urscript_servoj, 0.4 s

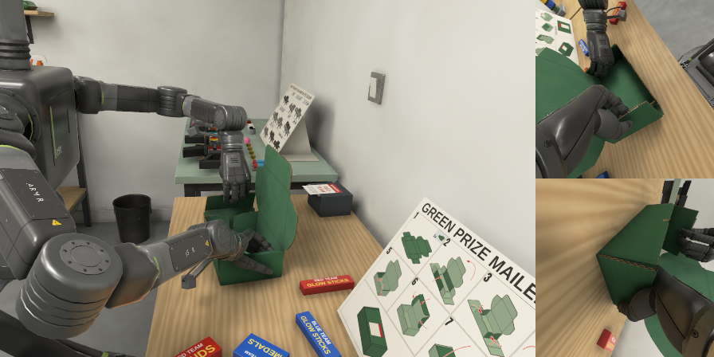R joints 56 52 -82 105 39 -23 -43, 520 -142 806, 79 -2 -61, -7 99 -12, 6, tips 12 32 124, 21 53 125, 4 53 124, -12 54 121, -27 52 109. L joints 83 32 -85 95 90 -72 -25, 455 81 895, -2 29 -96, -8 95 29, 0, tips 15 -37 124, 21 -51 124, 4 -51 125, -13 -51 122, -28 -52 110. Torso joints 281. Base. Camera 342 -895 1325, 21 91 -35, 98 -21 4
servoj([0.9840, 0.9043, -1.4291, 1.8352, 0.6852, -0.3935, -0.7484]) # right
rq_move(240) # right
set_thumb([0.012, 0.032, 0.124]) # right
set_index([0.021, 0.053, 0.125]) # right
set_middle([0.004, 0.053, 0.124]) # right
set_ring([-0.012, 0.054, 0.121]) # right
set_little([-0.027, 0.052, 0.109]) # right
servoj([1.4524, 0.5667, -1.4870, 1.6559, 1.5711, -1.2581, -0.4283]) # left
rq_move(255) # left
set_thumb([0.015, -0.037, 0.124]) # left
set_index([0.021, -0.051, 0.124]) # left
set_middle([0.004, -0.051, 0.125]) # left
set_ring([-0.013, -0.051, 0.122]) # left
set_little([-0.028, -0.052, 0.110]) # left
set_torso([0.281])
set_base([0.000, 0.000, 0.0000])

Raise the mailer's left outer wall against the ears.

servoj([0.9556, 0.9000, -1.4188, 1.8199, 0.6505, -0.3831, -0.7419]) # right
rq_move(255) # right
set_thumb([0.015, 0.042, 0.121]) # right
set_index([0.020, 0.046, 0.122]) # right
set_middle([0.004, 0.052, 0.123]) # right
servoj([1.5059, 0.4119, -1.5514, 1.5643, 1.5372, -1.3252, -0.3463]) # left
set_thumb([0.016, -0.050, 0.120]) # left
set_index([0.020, -0.049, 0.124]) # left
set_middle([0.004, -0.049, 0.124]) # left
set_ring([-0.012, -0.048, 0.121]) # left
set_little([-0.027, -0.049, 0.109]) # left
set_base([0.000, 0.000, -0.0001])
